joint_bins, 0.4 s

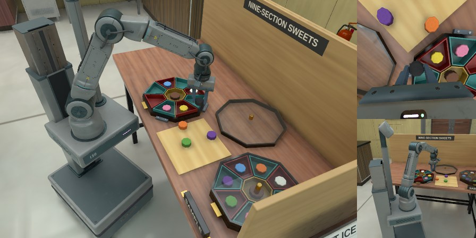R joints -49 22 -6 92 3 66 102, 430 360 82, 0 1 -100, -87 -49 -1, 39. Torso joints 325. Base. Camera 914 -368 790, -46 56 -69, 75 66 3

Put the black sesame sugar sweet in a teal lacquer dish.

108 125 128 137 128 121 176 89 128 128 128 128
